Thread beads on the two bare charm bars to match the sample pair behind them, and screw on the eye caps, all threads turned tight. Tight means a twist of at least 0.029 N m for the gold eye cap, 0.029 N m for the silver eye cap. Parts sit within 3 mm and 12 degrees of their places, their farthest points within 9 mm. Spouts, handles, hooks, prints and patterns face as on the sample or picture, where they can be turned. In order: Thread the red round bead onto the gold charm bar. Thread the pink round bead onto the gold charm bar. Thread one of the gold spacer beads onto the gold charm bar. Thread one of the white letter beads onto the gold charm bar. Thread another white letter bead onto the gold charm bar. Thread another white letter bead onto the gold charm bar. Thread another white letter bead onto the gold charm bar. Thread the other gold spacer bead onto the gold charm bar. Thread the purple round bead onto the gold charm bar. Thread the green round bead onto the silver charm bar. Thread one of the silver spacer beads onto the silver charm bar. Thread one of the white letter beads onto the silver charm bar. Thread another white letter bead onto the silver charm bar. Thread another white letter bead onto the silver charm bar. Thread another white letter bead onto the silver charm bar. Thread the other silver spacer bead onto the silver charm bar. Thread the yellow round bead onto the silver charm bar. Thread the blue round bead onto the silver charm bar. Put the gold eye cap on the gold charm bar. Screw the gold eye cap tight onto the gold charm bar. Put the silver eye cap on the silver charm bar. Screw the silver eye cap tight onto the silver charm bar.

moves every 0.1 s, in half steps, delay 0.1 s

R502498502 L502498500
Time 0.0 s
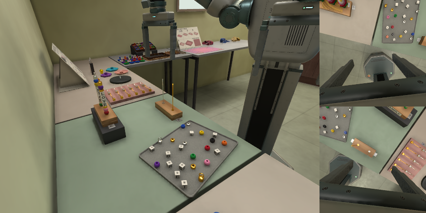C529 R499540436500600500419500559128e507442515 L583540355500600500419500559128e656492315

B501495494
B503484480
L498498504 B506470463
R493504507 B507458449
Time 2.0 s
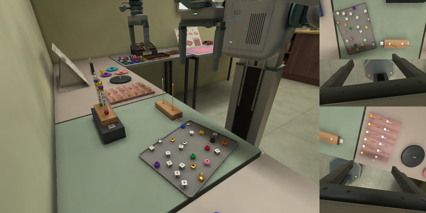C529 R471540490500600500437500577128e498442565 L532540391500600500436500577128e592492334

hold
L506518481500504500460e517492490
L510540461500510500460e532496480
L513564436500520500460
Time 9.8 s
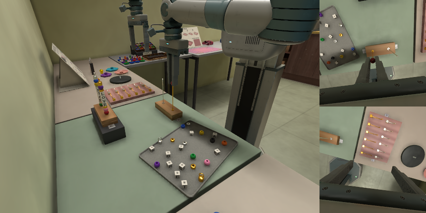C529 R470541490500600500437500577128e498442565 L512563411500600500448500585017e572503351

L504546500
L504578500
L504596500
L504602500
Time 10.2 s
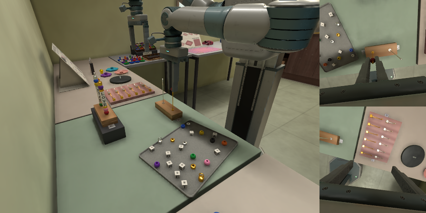C529 R470541490500600500437500577128e498442565 L512576411500600500448500585017e573510351

L504598500
L502582500
L502562500
L502540500
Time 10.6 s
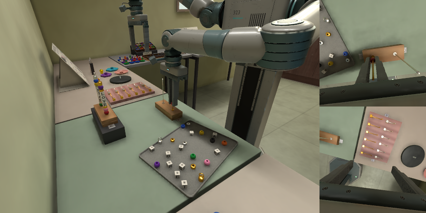C529 R470541490500600500437500577128e498442565 L512590411500600500448500585017e574519351

L502522500500500500510
L504510500
hold
hold
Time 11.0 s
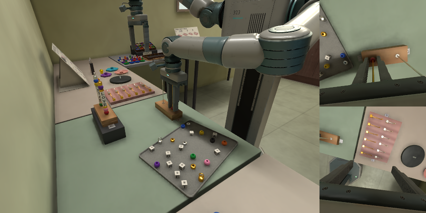C529 R470541490500600500437500577128e498442565 L513592411500600500448500585027e574521352

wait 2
L502470500
L502438500
L502400500
L502380502
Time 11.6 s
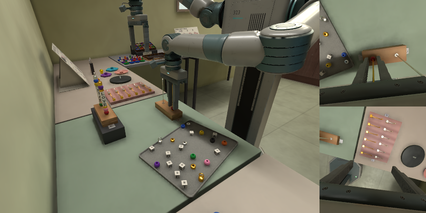C529 R470541490500600500437500577128e498442565 L513584411500600500448500585027e574516351

L502368502
L504372500500500500496
L507392489
L513420470500498500500
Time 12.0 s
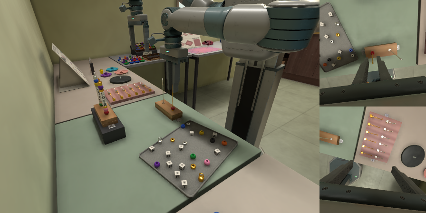C529 R470541490500600500437500577128e498442565 L513562411499600500448499585023e573503350

L521462437500496498500
L530498408500492500500
L536524388500490500500
L539538379500488500500
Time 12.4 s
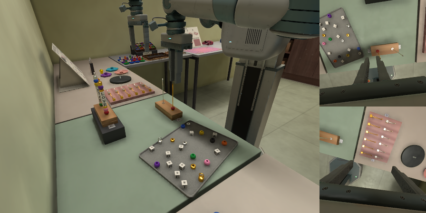C529 R470541490500600500437500577128e498442565 L516559400500600500445500584023e582501342

L539544377500488500500
L539548377500486500500
L539546375500486500500
L541548375500486500500
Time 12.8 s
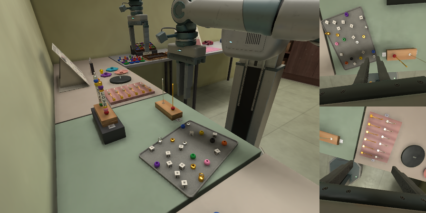C529 R470541490500600500437500577128e498443565 L523567376500600501438499579023e596506332

L541548375498486500500
L541550377498486500500
L539556379498486500500
L536562386500488500500
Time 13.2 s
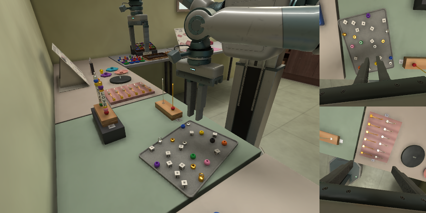C529 R470541490500600500437500577128e498443565 L529575357500600500433499574023e610511325

L532568400500490500500
L526570419498492500500
L519560448498494500500
L511546473
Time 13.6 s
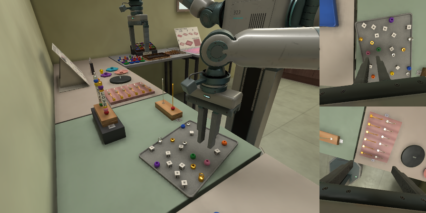C529 R471540490500600500437500577128e498443565 L534589339500600501428500569023e618516323

L505526489
hold
hold
hold
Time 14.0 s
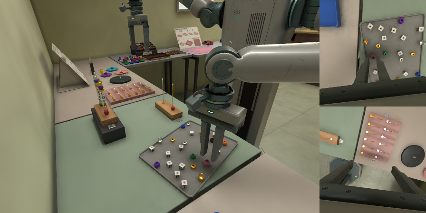C529 R470541490500600500437500577128e498443565 L534592337500600500428500569023e619518323

L500510502
L498522502
L498532502
L500532502
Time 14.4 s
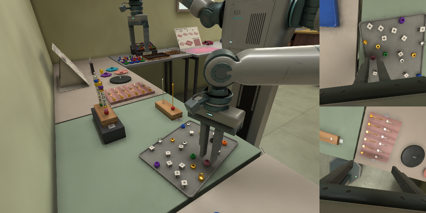C529 R471541490500600500437500577128e498443565 L534595338500600500428500569023e618520324

L500528502
L502520502
L502510500
L502504500
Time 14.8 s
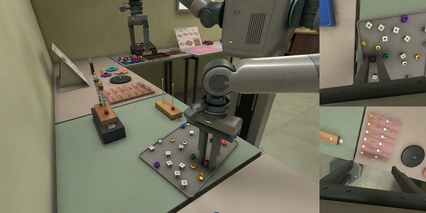C529 R470541490500600500437500577128e498443565 L534600338500600500428500569023e618522324

hold
L502498500500500500491
L502498500
hold
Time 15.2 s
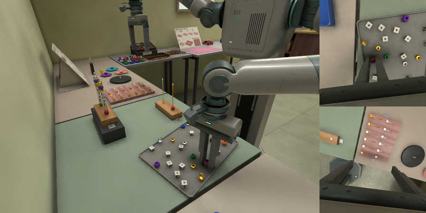C529 R470541490500600500437500577128e498443565 L534600338500600500428500569017e618522324

hold
L502494500
L502476502
L502454504
L496430521500502500500
L491414543500506500500
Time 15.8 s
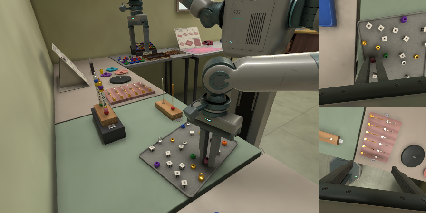C529 R470541490500600500437500577128e498443565 L534595338500600500428500569017e618519324

L483412570500508500500
L477418589500510500500
L475428603502510500500
L471436610502512500500
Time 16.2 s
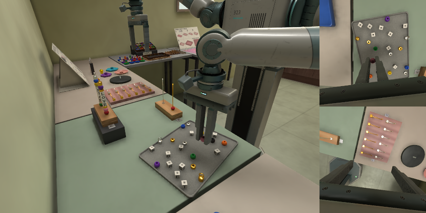C529 R471541490500600500437500577128e498442565 L530579352499600500432500573017e611513325

L472444612502512500500e429472530
L470448614500514500500e425470534
L470450616500514500500
L470450616500514500500
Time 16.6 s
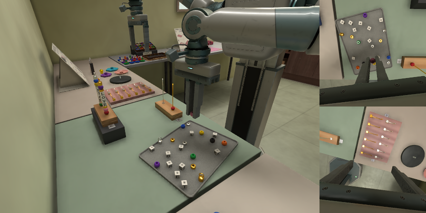C529 R470541490500600500437500577128e498442565 L525571370500600500437500578017e598507331

L470450614500512500500
L468450614502512500500
L470452614502512500500
L470454614502512500500
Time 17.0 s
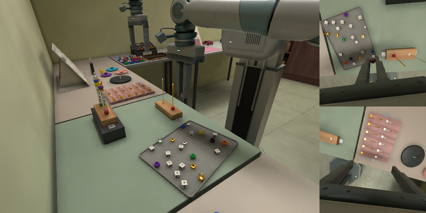C529 R470541490500600500437500577128e498442565 L518562392500600500444500583017e584503340

L473462605500510500500
L476476593
L485496566500504502500
L492510539
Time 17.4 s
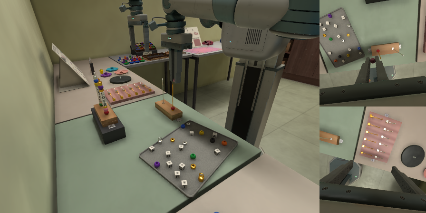C529 R470541490500600500437500577128e498442565 L513557409500600500448500585017e573500350

L498512516
hold
hold
hold
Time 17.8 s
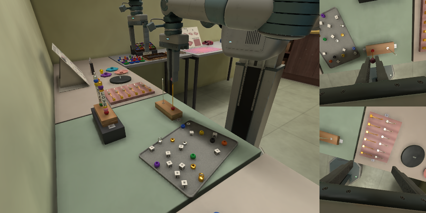C529 R471540490500600500437500577128e498442565 L513559411500600500448500585017e572501351

L502504500
L502510500
L502514500
L502516500
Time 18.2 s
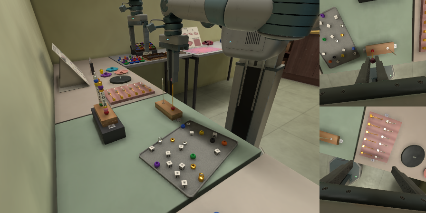C529 R470541490500600500437500577128e498442565 L512560411500600500448500585017e572502351

L502522500
L504532500
L504556500
L504580500
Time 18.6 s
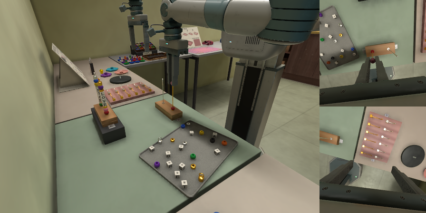C529 R470541490500600500437500577128e498442565 L512566411500600500448500585017e572505351

L504598500
L504598500
L504586500
L504566500
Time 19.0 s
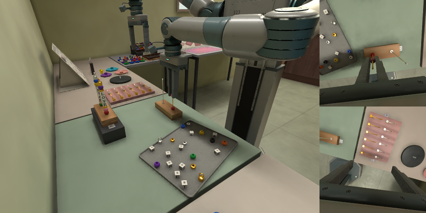C529 R470541490500600500437500577128e498442565 L512583411500600500448500585017e573515351

L502544500
L502524500500500500510
L502510500500500500509
hold
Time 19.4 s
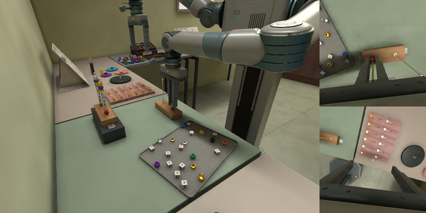C529 R470541490500600500437500577128e498442565 L512589411500600500448500585026e574519352

hold
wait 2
L504472500
L504442500
L502406500
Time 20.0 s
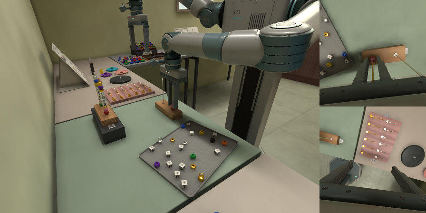C529 R470541490500600500437500577128e498442565 L512585411500600500448500585026e573517351

L502386500
L502378502
L504384500
L502408486
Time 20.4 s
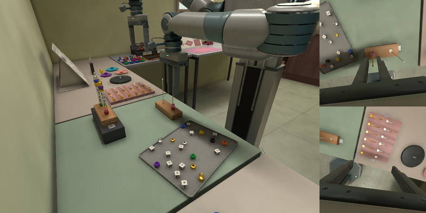C529 R470541490500600500437500577128e498442565 L512568411499600500448500585026e572505351

L501440468
L500484440
L497520414
L497548398
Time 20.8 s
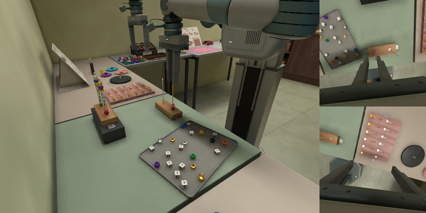C529 R470541490500600500437500577128e498442565 L512559405500600500448500585026e576501347

L496562390
L496568390
L496572390
L497578394
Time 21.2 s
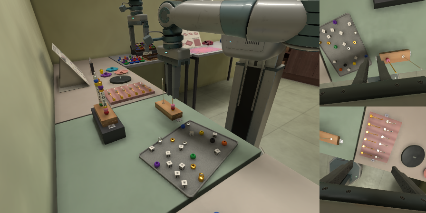C529 R470541490500600500437500577128e498442565 L511572383500600501448499585026e584508340

L497580400
L499582416
L499578434
L500564460
